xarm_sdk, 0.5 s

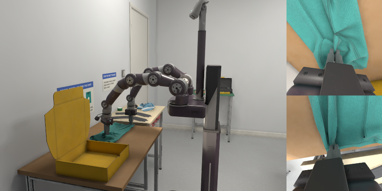R 523 -193 29, 0 0 -100, 100 -1 0, 4. L 594 137 41, 6 -4 -100, -81 58 -7, 7. Base. Camera -119 1541 580, 29 -94 -16, -96 -29 0
right.set_servo_cartesian([522.5, -193.0, 28.9, -179.8, -0.2, 89.7])
right.set_gripper_position(34)
left.set_servo_cartesian([594.5, 136.8, 40.6, -175.8, 0.0, -125.7])
left.set_gripper_position(63)
base.move(0.0, 0.0, 0.0)

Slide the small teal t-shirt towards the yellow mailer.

right.set_servo_cartesian([532.5, -192.7, 27.1, -179.9, -0.2, 89.7])
right.set_gripper_position(233)
left.set_servo_cartesian([603.6, 132.4, 41.4, -171.8, 0.1, -125.9])
left.set_gripper_position(216)
base.move(0.1, 0.0, 0.0)
